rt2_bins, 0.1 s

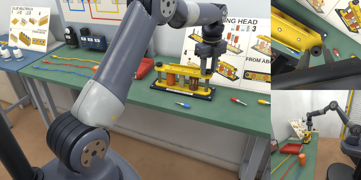R 652 -15 117, 0 0 -100, 89 -46 0, 36. Camera -81 -358 565, 57 61 -56, 68 -72 -9

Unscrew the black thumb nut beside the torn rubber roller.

0 127 128 129 127 127 85 172
